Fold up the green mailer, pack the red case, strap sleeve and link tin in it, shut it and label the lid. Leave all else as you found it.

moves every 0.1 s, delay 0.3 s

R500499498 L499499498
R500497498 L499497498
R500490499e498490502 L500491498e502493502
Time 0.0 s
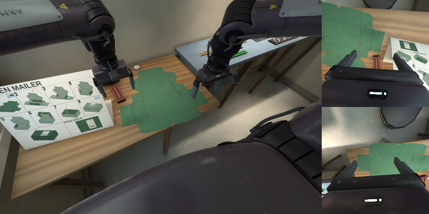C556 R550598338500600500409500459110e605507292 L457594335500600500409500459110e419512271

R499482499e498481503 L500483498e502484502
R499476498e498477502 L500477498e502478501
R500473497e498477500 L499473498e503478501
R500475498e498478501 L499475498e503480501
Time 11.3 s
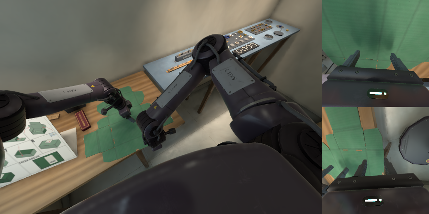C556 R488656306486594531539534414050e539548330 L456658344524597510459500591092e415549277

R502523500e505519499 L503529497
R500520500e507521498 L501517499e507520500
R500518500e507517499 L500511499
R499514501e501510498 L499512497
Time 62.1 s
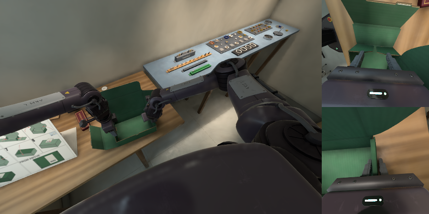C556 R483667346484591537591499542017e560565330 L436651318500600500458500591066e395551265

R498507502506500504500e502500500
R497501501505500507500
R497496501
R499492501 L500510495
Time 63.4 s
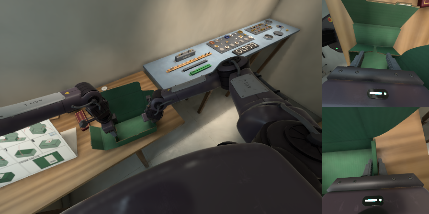C556 R483664346481589542591500542017e562563329 L436651317500600500458500591065e396551264

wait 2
R500500500500500500483 L499502496
L497493497499500500491
R500499499e499500500 L496475498e496484497
Re498499500 L494458496501503500500e495467493
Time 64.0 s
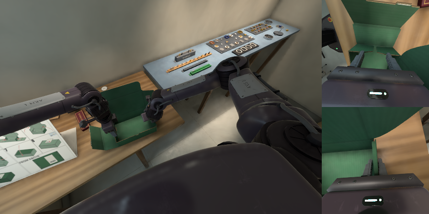C556 R483664346481589542591500542017e562563329 L436651317500600500458500591065e396551264

L485461492505517504500e488464486
L476472489509532508500e484471478
L471481488510540509500e478484469
R499500499 L468485489510541510500
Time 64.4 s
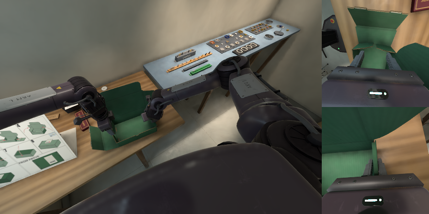C556 R483664345481589542591500541009e563563328 L434639315499600501462499593056e392539259

L465490489508540513500
L463496490506539517500
L462501491506539519500
L461504491505539519500
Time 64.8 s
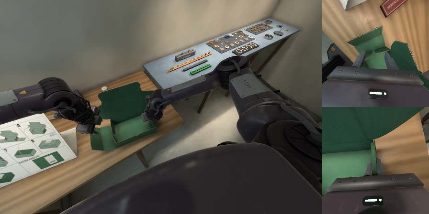C556 R483664346481589542591500542009e562563328 L421631310490598519521483596056e383533244

L462504491505537518500
L465504491505535517500
L477502493503524512500
L491501497501510506500
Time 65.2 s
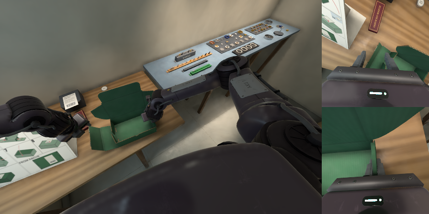C556 R483664346481589542591500542009e562563328 L404632307480591536575490566056e376534226

hold
hold
hold
L501499498
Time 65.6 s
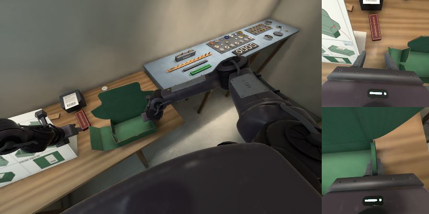C556 R483664346481589542591500542009e563563329 L396633305479586546591500542056e375536217

hold
R502500499
hold
R502500499
